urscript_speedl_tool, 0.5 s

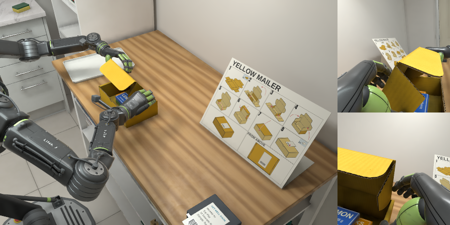R -120 793 1001, 12 69 71, 70 -57 44, 64, tips 18 12 121, 21 91 126, 4 91 125, -13 91 121, -27 92 108. L -221 773 1183, 26 67 -70, -83 53 19, 67, tips 15 -7 125, 21 -91 125, 4 -87 125, -13 -85 122, -27 -86 109. Base. Camera 1761, 0 65 76, 100 0 0

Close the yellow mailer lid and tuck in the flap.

speedl(in_tool([-0.005, 0.001, -0.004, -0.09, -0.14, 0.16]), a=5) # right
rq_move(36) # right
set_thumb([-0.002, 0.001, -0.001]) # right
set_index([0.000, 0.000, 0.000]) # right
set_middle([0.000, 0.000, 0.000]) # right
set_ring([0.000, 0.000, 0.000]) # right
set_little([0.000, 0.000, 0.000]) # right
speedl(in_tool([-0.012, 0.028, 0.031, -0.24, 0.10, 0.09]), a=5) # left
rq_move(71) # left
set_thumb([0.000, 0.008, 0.000]) # left
set_index([0.000, -0.006, 0.000]) # left
set_middle([0.000, -0.003, 0.000]) # left
set_ring([0.000, 0.000, 0.000]) # left
set_little([0.000, 0.000, 0.000]) # left
set_base([0.000, 0.000, 0.000])
